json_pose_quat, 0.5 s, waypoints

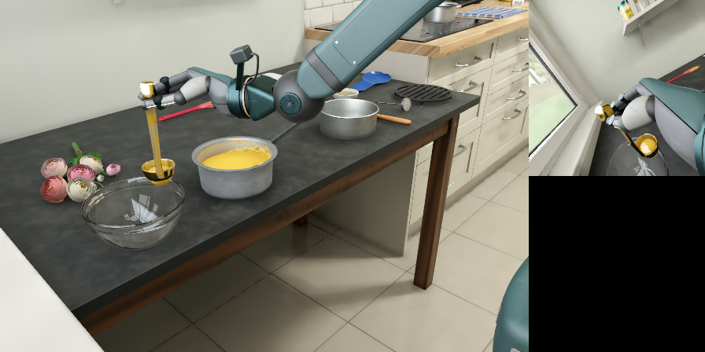R 658 299 1032, 48 85 -23, 88 -46 14, 0, tips 15 39 124, 23 53 126, 6 52 124. Camera 27 646 1247, 65 -61 -45, -69 -72 -3
{"arm": {"position": [0.658, 0.299, 1.032], "rotation": [0.273, -0.648, -0.440, -0.558], "gripper": 0.000, "thumb": [0.015, 0.039, 0.124], "index": [0.023, 0.053, 0.126], "middle": [0.006, 0.052, 0.124]}}

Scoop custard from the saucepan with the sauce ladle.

{"arm": {"position": [0.650, 0.350, 1.028], "rotation": [0.308, -0.627, -0.450, -0.556], "thumb": [0.016, 0.050, 0.120], "index": [0.022, 0.045, 0.122], "middle": [0.006, 0.048, 0.122]}}
